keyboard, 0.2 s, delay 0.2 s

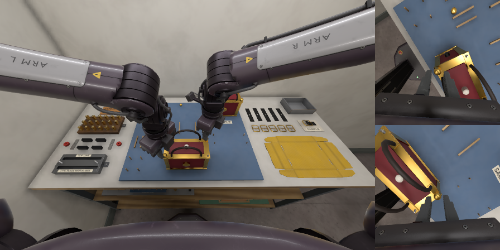R 78 421 303, 0 100 0, 54 0 84, 24. L -86 421 227, 0 100 0, 53 0 85, 24. Base. Head 0 50. Camera 587, 0 77 64, 100 0 0

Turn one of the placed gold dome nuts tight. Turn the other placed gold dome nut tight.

R> d1 f8 q25 L> d1 f9 q24
